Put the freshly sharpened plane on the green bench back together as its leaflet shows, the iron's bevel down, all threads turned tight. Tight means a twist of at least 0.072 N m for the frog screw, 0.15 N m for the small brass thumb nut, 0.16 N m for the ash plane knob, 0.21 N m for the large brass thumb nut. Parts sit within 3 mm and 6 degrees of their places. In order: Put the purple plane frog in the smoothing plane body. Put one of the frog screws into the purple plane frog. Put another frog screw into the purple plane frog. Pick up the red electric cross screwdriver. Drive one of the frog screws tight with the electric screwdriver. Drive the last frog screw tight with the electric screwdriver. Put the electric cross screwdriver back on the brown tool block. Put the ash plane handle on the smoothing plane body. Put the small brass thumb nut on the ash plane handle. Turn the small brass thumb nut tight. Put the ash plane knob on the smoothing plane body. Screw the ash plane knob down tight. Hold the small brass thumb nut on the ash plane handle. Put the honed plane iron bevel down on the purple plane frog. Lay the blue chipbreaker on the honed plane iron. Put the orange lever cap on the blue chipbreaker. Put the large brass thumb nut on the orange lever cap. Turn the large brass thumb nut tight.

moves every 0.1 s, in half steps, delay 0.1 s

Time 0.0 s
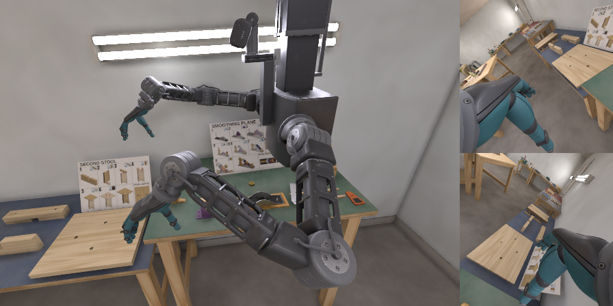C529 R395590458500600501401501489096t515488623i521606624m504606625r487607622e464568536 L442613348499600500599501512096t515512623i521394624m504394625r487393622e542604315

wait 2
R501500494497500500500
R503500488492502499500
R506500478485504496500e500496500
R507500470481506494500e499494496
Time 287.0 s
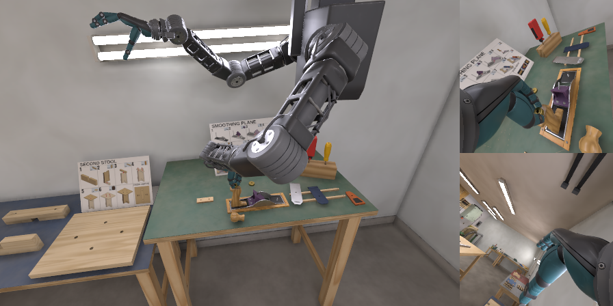C529 R403498441422557473446418481096t515488623i521606624m504606625r487607622e504539517 L498640433499600500430499429013t515468625i521439626m504441625r488447622e521557346

L495496504500618500500
L496498505500620500500e440492590
L498498504500620500500e442480586
L498496504500612500500
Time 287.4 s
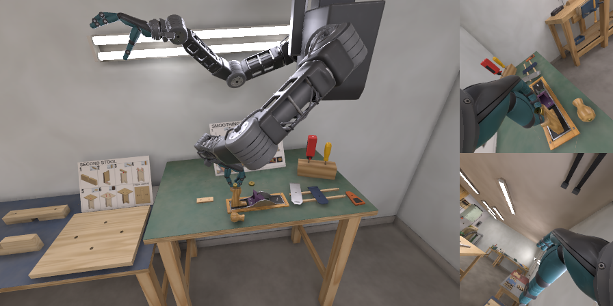C529 R403498441422557473446418481096t515488623i521606624m504606625r487607622e504539517 L498640433499600501400499503013t515468625i520439626m504441625r488447622e509557363

L497496502497574500500
hold
L498498501498506501500
hold
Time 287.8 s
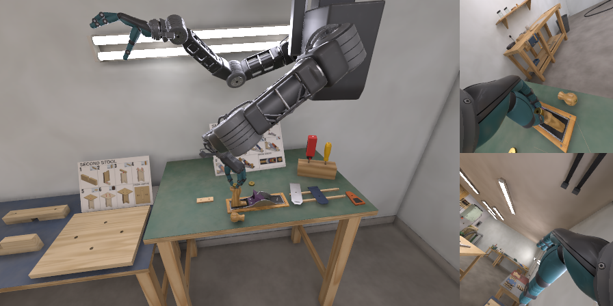C529 R403498441422557473446418481096t515488623i521606624m504606625r487607622e504539517 L497640433500600499415500553013t515469625i520440626m504441625r488447622e503555373

Lt500489497i500510497
hold
Li500511497
hold
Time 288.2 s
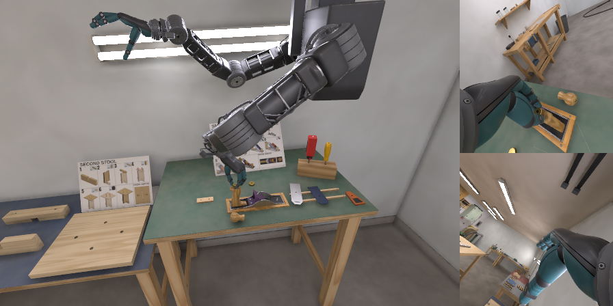C529 R403498441423557473446418481096t515488623i521606624m504606625r487607622e504539517 L497640433499600500415500553013t514469625i521439626m504441625r488447622e503555373

hold
L497498500502500499500t500495498i499505498m500502499
L496498501502492499500t501500500i499500500m500501500
L496498501500454500500t500502500i500498500m500498500r500498500
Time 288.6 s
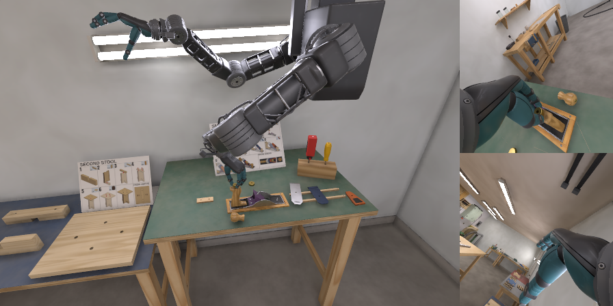C529 R403498441423557473446418481096t515488623i521606624m504606625r487607622e504539517 L497640433500600500415500553014t514469625i521439626m504441625r488447622e503555373

L496498501498412501500t500504500i500496500m500496500r500495500
L498498497497388500500t500506500i500494499m500493500r500489500e536508428
L499500498499382498500t500504499i500495498m500493499
L500500497500382500500t500501500i500498499m500497500r500491500
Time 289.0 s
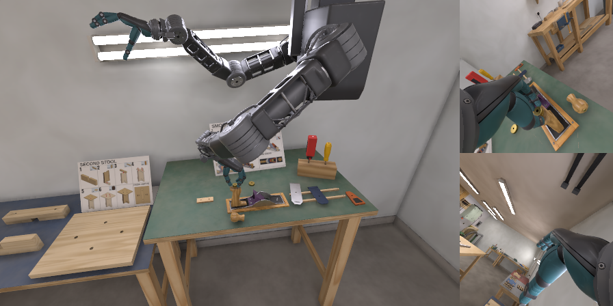C529 R403498441422557473446418481096t515488623i521606624m504606625r487607622e504539517 L497640433499600499400500506023t514473625i521434626m504436626r488442622e507556365

L502500496500382500500t500499500i500501500e561496411
L502500496500382500500m500501500
L500500497500384500500m500501500
L503502498500390500500i500501500
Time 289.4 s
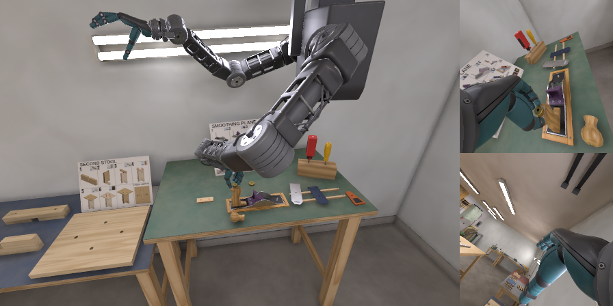C529 R403497441422557473446418481096t515488623i521606624m504606625r487607622e504539517 L496640433500600499428499431026t514474625i521433626m504433625r488433622e519556348

L503500498500398500500
L503500500500406500500e565502456
L504500502500412500500e579524468
L504502502500416500500e590542483
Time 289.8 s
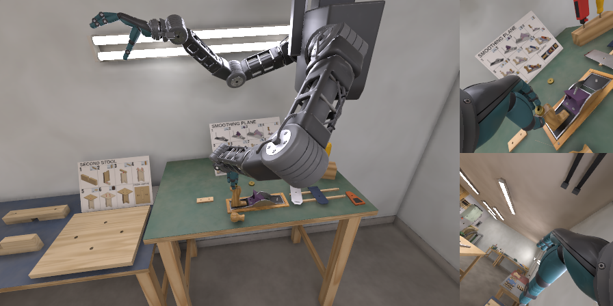C529 R403497441423557473446418481096t515488623i521606624m504606625r487607622e504539517 L497640432500600499492500400026t514473625i521433626m504433625r488433622e531554336

L506502501498416501500
L504502502498414501500
L502500503498412501500
L501502504498402501500e609576548
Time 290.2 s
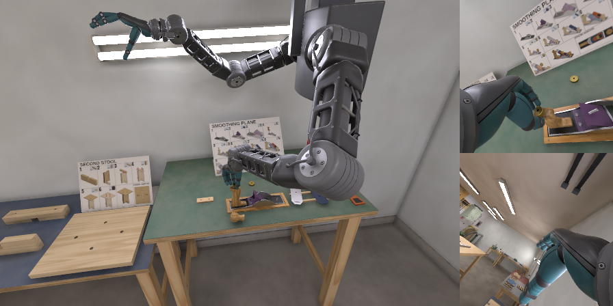C529 R403497441423557473446418481096t515488623i521606624m504606625r487607622e504539517 L497640432501600500549500413025t514473625i521433626m504433625r488433622e548563334

L501502504497390502500
L502502503497382502500
L500500500497380502500e601582624
L498502501496382501500
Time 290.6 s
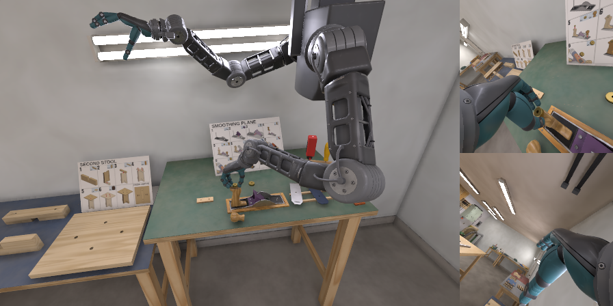C529 R403498441423557473446418481096t515488623i521606624m504606625r487607622e504539517 L497640433501600501595500468025t514473625i521433626m504433625r488433622e570579347

L500502503496382501500
L501502504497382500500e525544649
L502500503497392500500e483528613
L498498501496432501500
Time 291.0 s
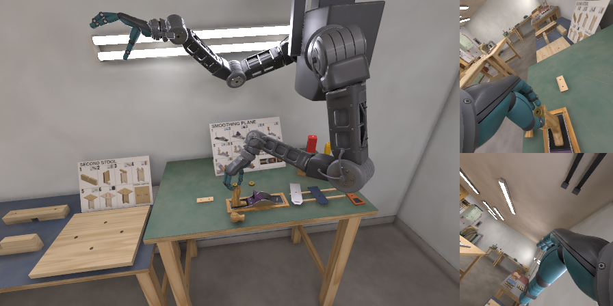C529 R403498441423557473446418481096t515488623i521606624m504606625r487607622e504539517 L498640433500600501588499548025t514473625i521433626m504433625r488433622e582590376

L500498503497472500500e481506524
hold
hold
Lt501497500i500502500m500502500r500502500
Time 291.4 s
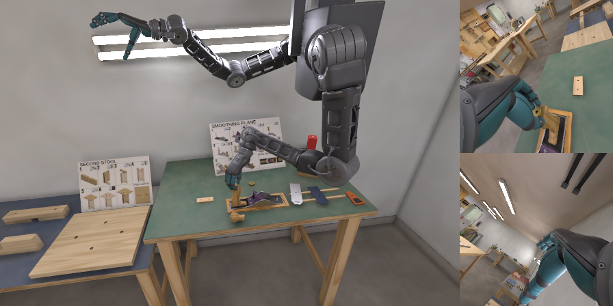C529 R403498441423557473446418481096t515488623i521606624m504606625r487607622e504539517 L497640433500600501569500573025t514473625i521433626m504433625r488433622e579592383

Lt501493500i500506500m500505500r500505500
L500500500i500506500m500505500r500505500
Li500507500m500505500r500505500
L500500497499508498500t500497499i500502499m500501500r500507500
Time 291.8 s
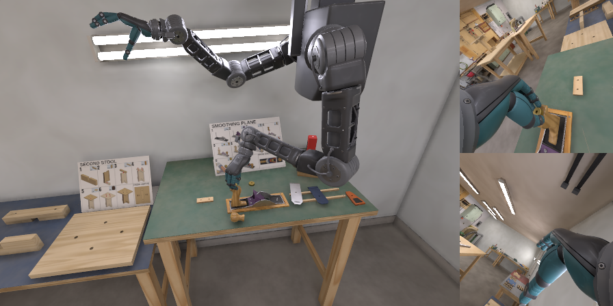C529 R403498441422557473446418481096t515488623i521606624m504606625r487607622e504539517 L498640433500600500569500572017t515469625i521438626m504438625r488437622e579592383

L502500499499546498500t500492497i500504498m500501499
L502500499500588500500t501487496i499505498m500502499
L502500496500614500500t500487496i499506498m501503498e472458353
L501498494502618499500
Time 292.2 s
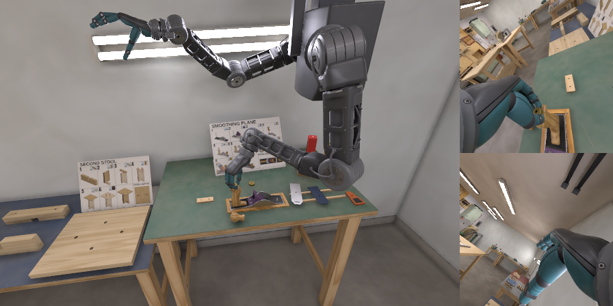C529 R403498441422557473446418481096t515488623i521606624m504606625r487607622e504539517 L498640433501600500587500549014t516468624i521439625m504439625r488444622e578590373

L501498494502618499500i500507498
L502498496504618499500e419418373
L500498497504620499500t498489497
L499498496503616498500
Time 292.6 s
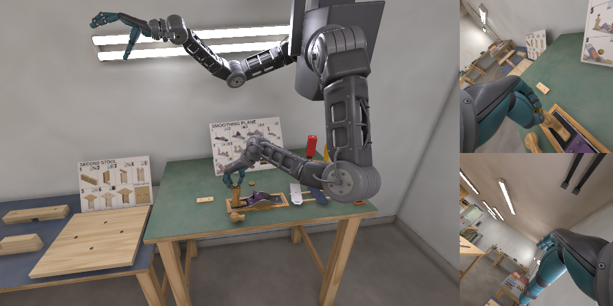C529 R403498441422557473446418481096t515488623i521606624m504606625r487607622e504539517 L498640433500600499595499470013t516467624i521440625m504438625r488444622e566578346

L496498495503606498500
L496496495503594498500
L495496496504586499500
L493496498504582499500
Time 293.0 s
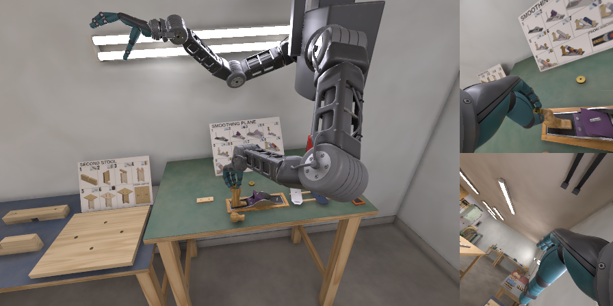C529 R403498441422557473446418481096t515488623i521606624m504606625r487607622e504539517 L498640433501600499550499413013t516467624i522439626m504438625r488444622e546562334

L493498498503582500500e424462512
L493498498503584500500
L492496499503590500500
L493496500502598499500
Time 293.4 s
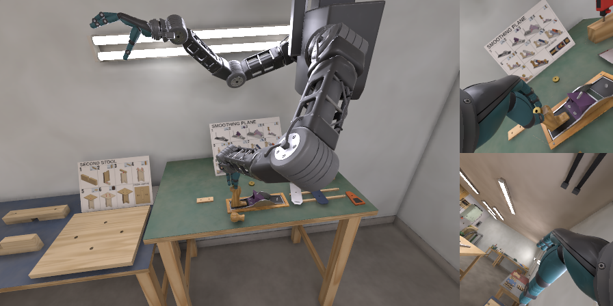C529 R403498441422557473446418481096t515488623i521606624m504606625r487607622e504539517 L498641432500600499494499400013t516466624i522439626m504438625r488444622e532555336

L492496503502606499500
L494496505502614499500
L494496505504618499500e428508584
L496498505503620498500e431500587
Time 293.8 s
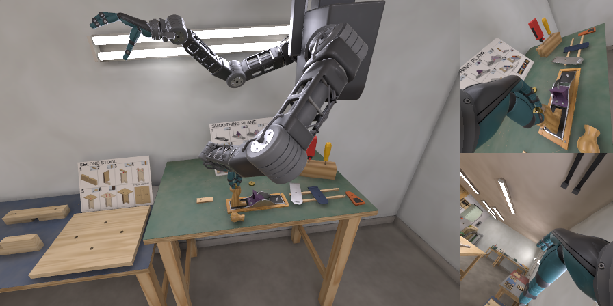C529 R403498440422557473446418481096t515488623i521606624m504606625r487607622e504539517 L497640432500600499430499428013t516466624i522439626m504437625r488444622e521557347

L496498505502618499500
L499498506500618500500
L502498506502620499500e447482583
L502498506502612499500
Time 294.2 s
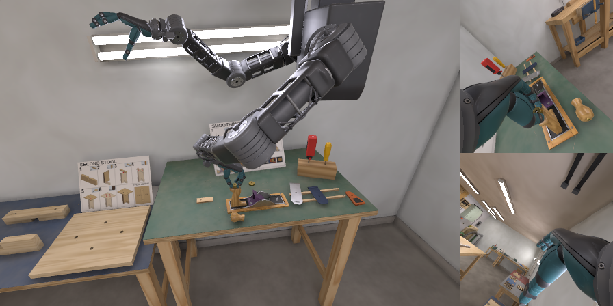C529 R403497441422557473446418481096t515488623i521606624m504606625r487607622e504539517 L497640432500600500400500502013t516466624i522439626m504438625r488444622e509557363

L501498504502574499500
L502498503500532500500
hold
hold
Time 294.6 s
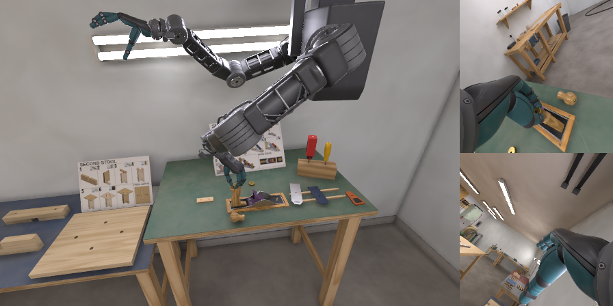C529 R403497441422557473446418481096t515488623i521606624m504606625r487607622e504539517 L497640433500600500415500552013t516467624i522440626m504438625r488444622e503555373

Lt499492498i499505498m500503499
Lt500497499i500502499m500501499
Lt500501500i500499500m500499500r500499500
Lt500503500i500497500m500497500r500496500
Lt500504500i500495500m500495500r500494500
Lm500497500
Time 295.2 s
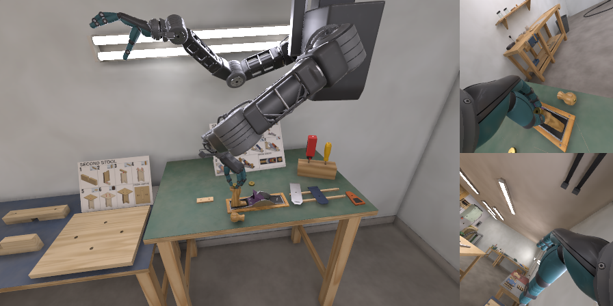C529 R403497441422557473446418481096t515488623i521606624m504606625r487607622e504539517 L497640433500600500415500553017t517469625i522438626m504437625r488443622e503555373

Lt500503500i500497500m500499500r500497500
Lt499501500r500494500
L500500500500492500500r500495500
L499500498500454500500
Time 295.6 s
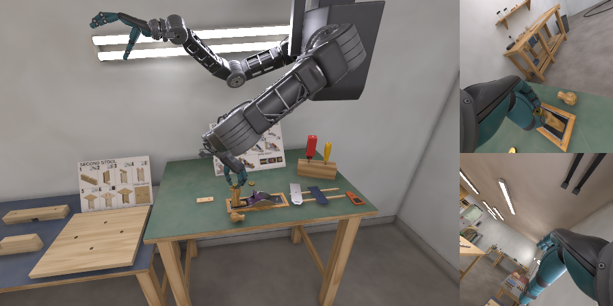C529 R403498441422557473446418481096t515488623i521606624m504606625r487607622e504539517 L497640433500600500415500553024t516473625i522433625m504434625r488436622e503555373

L499500498497412500500i499500500e524506449
L499500496497388500500
L499500498497384500500
L500500497498382501500
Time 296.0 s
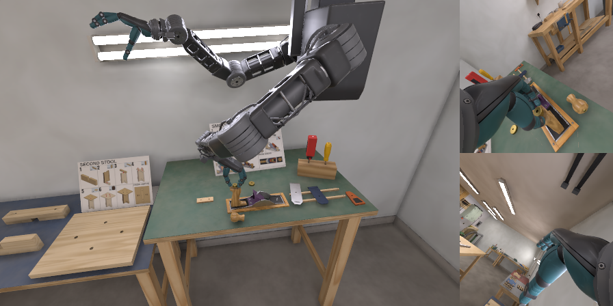C529 R403497441422557473446418481096t515488623i521606624m504606625r487607622e504539517 L497640433500600499400500506024t516473625i521433625m504434625r488433622e507556365

L500498497498382501500e560494410
L500498497500382500500
L500500497500382500500
L502502496500388500500
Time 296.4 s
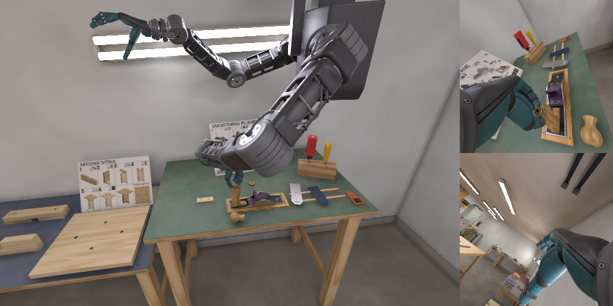C529 R403497441422557473446418481096t515488623i521606624m504606625r487607622e504539517 L497640433500600499427499432024t516473625i521433625m504434625r488433622e518556348

L503500498498396501500
L503498500498406501500e561500454
L501498502501414502500i500501500e565512466
L503500500501420502500
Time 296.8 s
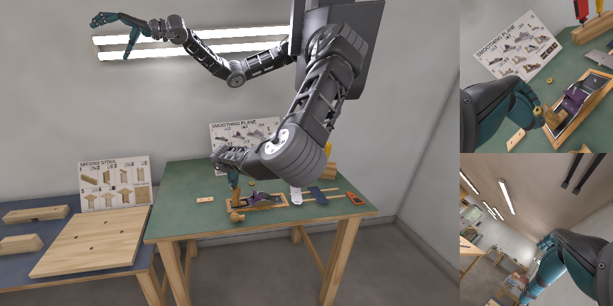C529 R403497441422557473446418481096t515488623i521606624m504606625r487607622e504539517 L497640432500600498492498400024t516473625i521433625m504434625r488433622e530554336

L503500500498422501500
L504502502498420501500
L504502502498418501500e584556512
L502502503498406501500
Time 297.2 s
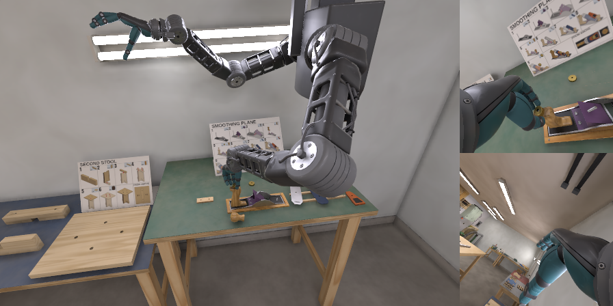C529 R403497441423557473446418481096t515488623i521606624m504606625r487607622e504539517 L497640432501600499546499411024t516473625i521434626m504434625r488433622e543559333

L500502503498392501500
L500500503497384502500
L500500503497382502500e591588601
L500500503497382502500
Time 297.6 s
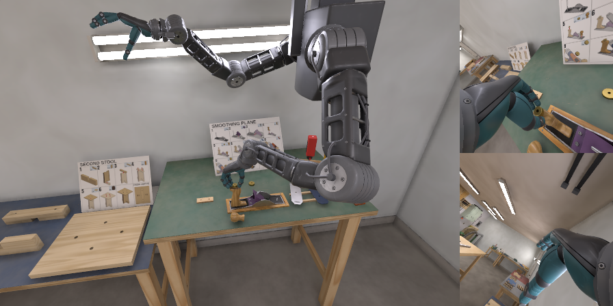C529 R403498441423557473446418481096t515488623i521606624m504606625r487607622e504539517 L498640433501600500593499462024t515473625i521434626m504434625r488433622e563575343

L498502501496382501500
L501502502497382500500e544558647
L500502503497384500500
L500500503496418501500
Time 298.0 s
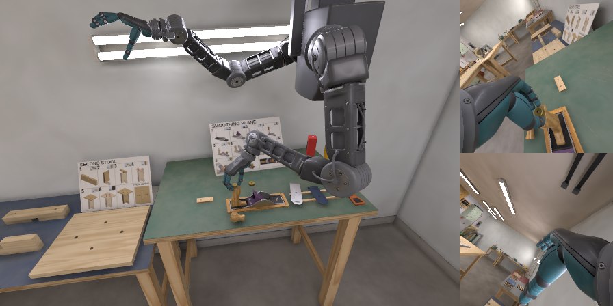C529 R403498441423557473446418481096t515488623i521606624m504606625r487607622e504539517 L497640433500600501591499542024t515473625i521434626m504434625r488433622e576589368

L502502503497462500500
L503502500
hold
L501500504
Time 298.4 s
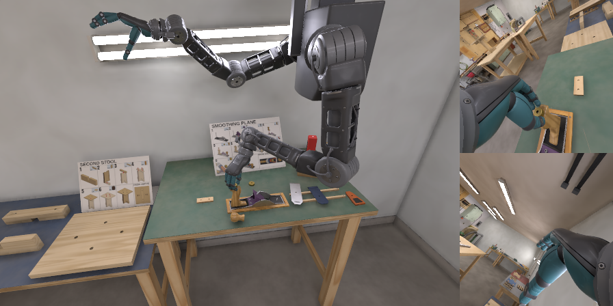C529 R403498441423557473446418481096t515488623i521606624m504606625r487607622e504539517 L498640432500600500569500572024t515473625i521434626m504434625r488433622e578592382

hold
Lt500495500i500504500m500503501r500504500
Lt500494500i500505500m500504501r500506500
L500500500t499494500i500506500m500505500
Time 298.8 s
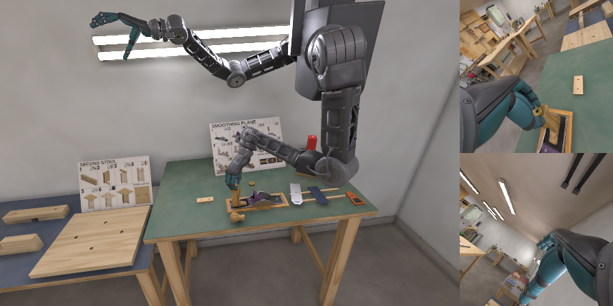C529 R403498441422557473446418481096t515488623i521606624m504606625r487607622e504539517 L498640433500600500569500572022t516472625i521435626m504434625r488434622e578592382

Lt499499500m500506500r500506500
Lt500495498i500503499m500501499r500505500
Lt501490497i500504498m500501499
Li500504498
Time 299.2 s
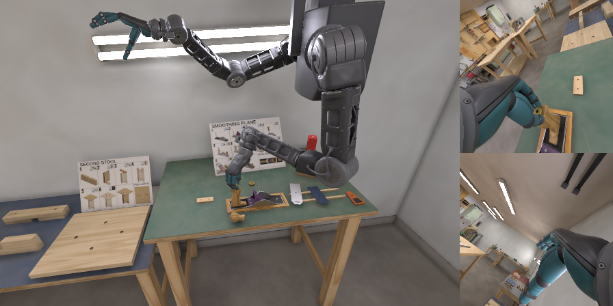C529 R403497441422557473446418481096t515488623i521606624m504606625r487607622e504539517 L498640433500600500569500572015t515469625i521438626m504440626r488442622e578592382

Li500505498m500502499r500501500
L499500498500502500500
L499500498500536500500
L500498497500580500500e483476395
